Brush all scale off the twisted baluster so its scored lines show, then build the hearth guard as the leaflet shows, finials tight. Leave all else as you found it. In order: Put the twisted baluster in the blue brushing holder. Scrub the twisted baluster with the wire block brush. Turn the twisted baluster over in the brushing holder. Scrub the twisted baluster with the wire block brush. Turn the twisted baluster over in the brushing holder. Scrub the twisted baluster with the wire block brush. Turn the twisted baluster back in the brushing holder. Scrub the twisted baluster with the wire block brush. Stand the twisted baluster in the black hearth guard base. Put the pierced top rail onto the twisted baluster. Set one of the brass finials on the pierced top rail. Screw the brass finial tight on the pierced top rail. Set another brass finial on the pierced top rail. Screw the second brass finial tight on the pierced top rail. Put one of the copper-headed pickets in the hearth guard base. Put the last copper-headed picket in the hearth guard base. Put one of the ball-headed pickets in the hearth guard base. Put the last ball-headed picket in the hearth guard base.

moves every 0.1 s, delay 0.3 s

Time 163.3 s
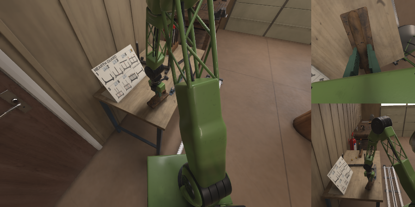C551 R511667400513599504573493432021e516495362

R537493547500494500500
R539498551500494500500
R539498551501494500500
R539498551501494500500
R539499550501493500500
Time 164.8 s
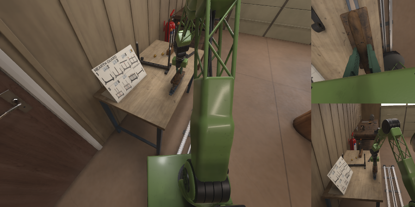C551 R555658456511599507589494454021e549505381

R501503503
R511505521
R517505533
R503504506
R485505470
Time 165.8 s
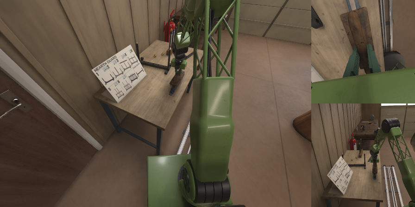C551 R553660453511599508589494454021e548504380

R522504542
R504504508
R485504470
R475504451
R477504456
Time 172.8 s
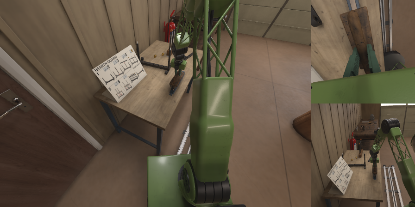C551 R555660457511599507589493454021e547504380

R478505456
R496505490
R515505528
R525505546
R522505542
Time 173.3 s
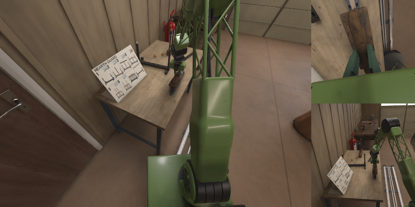C551 R550660449511599508589493454021e546503379

R504505507
R485505470
R475505451
R477505455
R495505490
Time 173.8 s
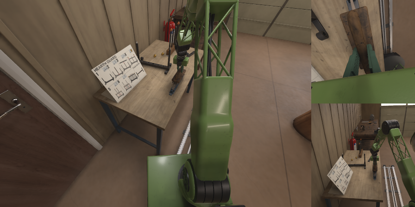C551 R558660463511599507589493454021e551508384

R515505528
R525505547
R523505542
R504505507
R485505470
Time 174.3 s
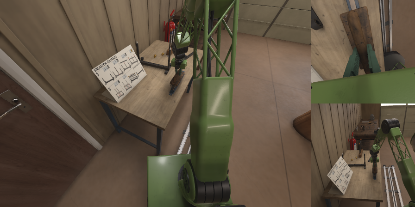C551 R555660457511599507589493454021e548505381

R475505451
R477505455
R495505490
R515505528
R525505547
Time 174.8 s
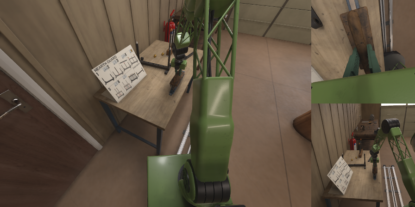C551 R551660451511599508589494454021e548504380

R523505542
R504504507
R485504470
R475504451
R477504455
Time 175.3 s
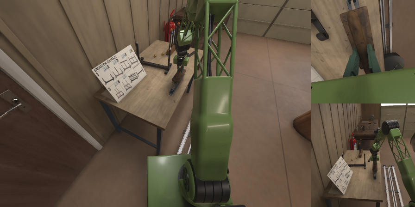C551 R558660464511599507589493454021e551509385

R495504490
R515504528
R525504547
R522504542
R504504507
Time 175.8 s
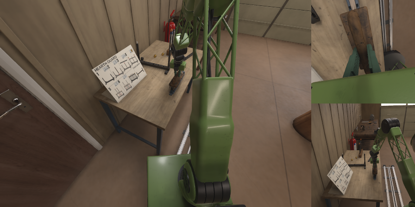C551 R552660452511599507589493454021e547503379

R485504470
R475504451
R477504455
R496504490
R516504528
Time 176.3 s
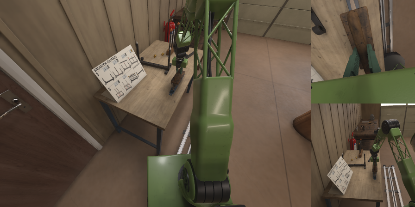C551 R555660459511599507589494454021e549507383

R525504547
R522504542
R504504507
R485504469
R474504451
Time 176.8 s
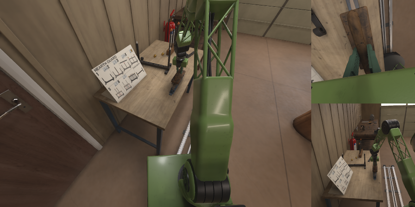C551 R557660462511599507589493454021e550507383

R477504456
R496504490
R515504528
R525504547
R522504542
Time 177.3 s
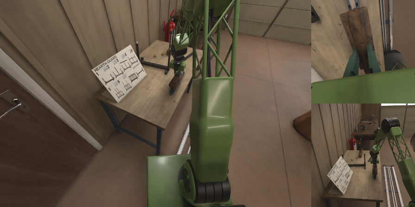C551 R550660449511599508589494454021e546503378

R504504507
R485504469
R475504451
R477504456
R495504490
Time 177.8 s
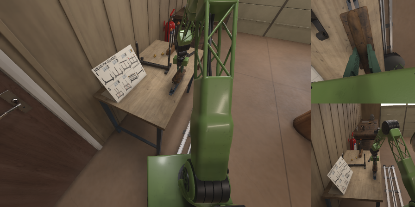C551 R558660463511599507589493454021e551509384

R515504528
R525504547
R522504542
R504504507
R485504469
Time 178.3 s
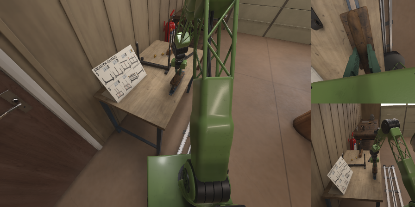C551 R553660454511599507589493454021e548505381

R475504450
R477504456
R495504490
R515504528
R525504547
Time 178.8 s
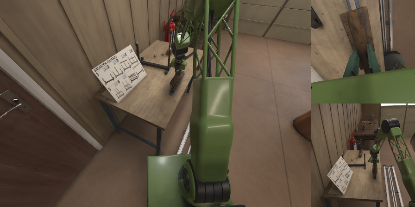C551 R553660453511599508589494454021e548504380

R523504542
R504504507
R485504469
R475504451
R477504456
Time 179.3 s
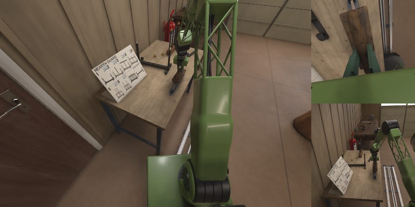C551 R558660464511599507589493454021e551509385

R495504490
R514504524
R514504526
R505504509
hold
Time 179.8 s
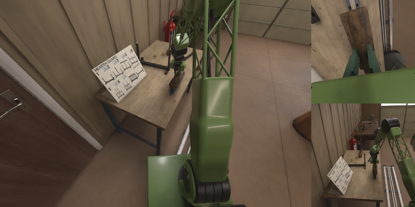C551 R551660450511599508589493454021e547503379

hold
R511505520
R518505535
R505505508
R484505469
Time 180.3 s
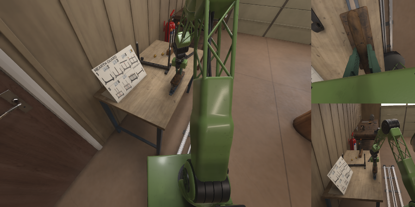C551 R555660457511599507589493454021e549506382

R475505451
R477505456
R495505490
R515505528
R525505546
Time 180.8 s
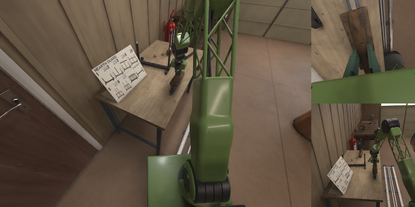C551 R551661451511599508589494454021e548505380

R523505542
R504505507
R485505470
R475505451
R477505455
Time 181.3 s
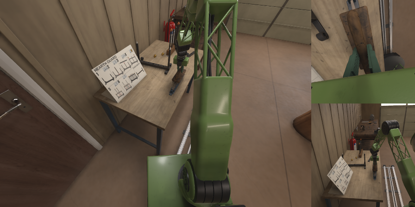C551 R558661464511599507589493454021e551509385

R495505490
R515505528
R525505547
R523505542
R504505507
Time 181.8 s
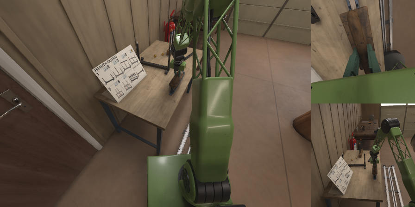C551 R552661452511599507589493454021e547503379

R485505470
R475505451
R477505455
R495505490
R515505528
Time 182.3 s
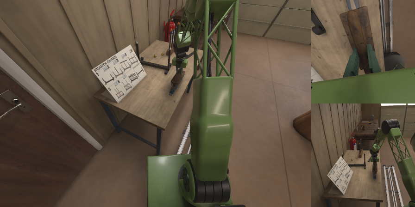C551 R554661456511599508589494454021e550507383

R525505546
R523505542
R504505508
R485505470
R475505451
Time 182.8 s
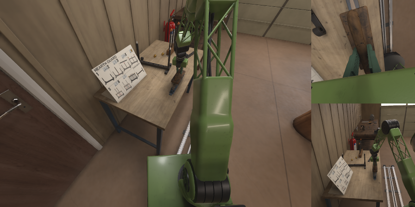C551 R557661462511599507589493454021e550507384

R478505455
R495505489
R515505528
R525505547
R523505542
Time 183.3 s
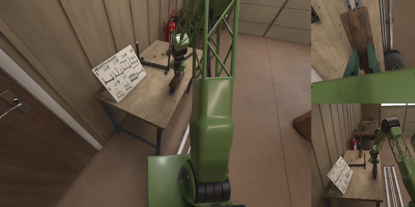C551 R550661449511599508589494454021e546503379

R504505507
R485505470
R475505451
R477505455
R495505490
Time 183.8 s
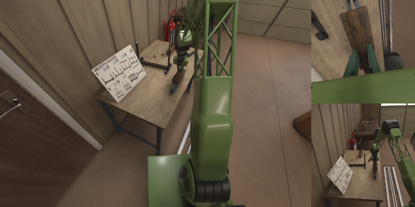C551 R557661461511599507589494454021e551509385

R515505528
R525505547
R522505542
R504504507
R485504469
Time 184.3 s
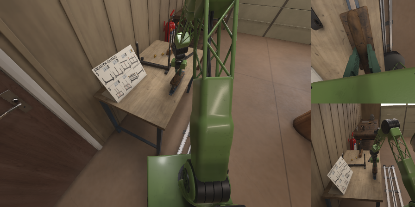C551 R553661454511599507589493454021e548505381

R475504451
R478504456
R496504490
R515504528
R525504547
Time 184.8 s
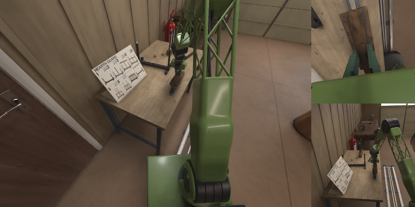C551 R551661451511599508589494454021e548505381

R522504542
R504504507
R485504469
R475504451
R477504456
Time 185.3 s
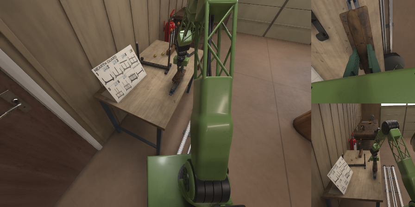C551 R558661464511599507589493454021e551509385

R495504490
R515504528
R525504547
R522504542
R504504507
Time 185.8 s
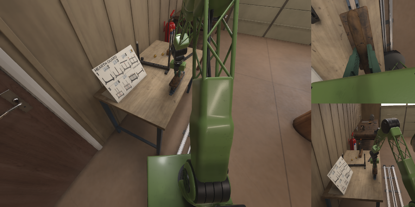C551 R552661452511599507589493454021e547504379

R485504469
R475504451
R477504456
R495504490
R515504528
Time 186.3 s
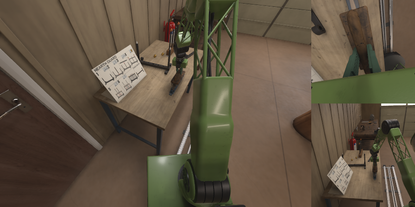C551 R554661456511599508589494454021e550507383

R525504546
R523504542
R504504507
R485504469
R475504451
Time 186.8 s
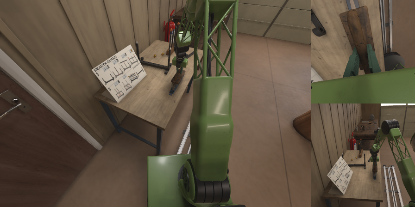C551 R557661462511599507589493454021e550508384

R477504456
R495504490
R514504524
R514504526
R505504509
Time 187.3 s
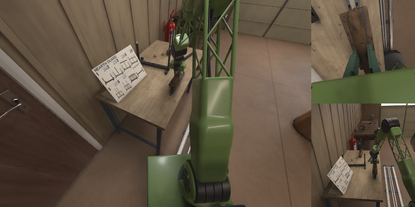C551 R550661448511599508589493454021e546503379

hold
hold
R511504520
R518505535
R505505508
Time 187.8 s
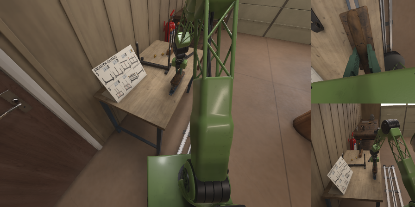C551 R554661456511599507589493454021e549506382

R484505469
R475505451
R477505455
R495505490
R515505528
